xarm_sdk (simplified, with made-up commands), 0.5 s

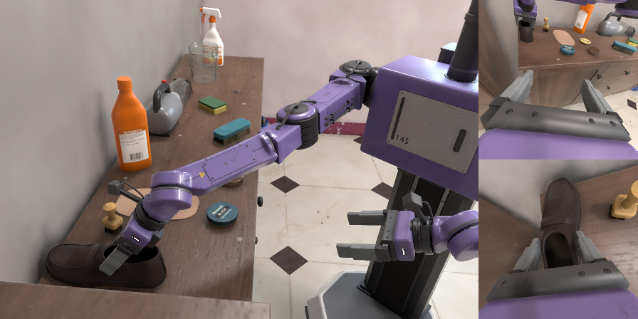R 789 -348 57, 48 -40 -78, -74 -67 -11, 68. L 441 -8 127, 32 -87 -37, -94 -34 0, 94. Camera 1017 225 665, -61 -58 -54, -71 71 3
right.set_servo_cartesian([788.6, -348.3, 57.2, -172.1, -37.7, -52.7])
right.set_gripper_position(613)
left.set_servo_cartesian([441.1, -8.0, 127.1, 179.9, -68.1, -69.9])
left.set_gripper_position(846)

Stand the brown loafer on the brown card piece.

right.set_servo_cartesian([785.6, -345.0, 82.7, -172.0, -37.7, -52.0])
right.set_gripper_position(521)
left.set_servo_cartesian([441.0, -7.9, 127.1, 179.8, -68.1, -69.9])
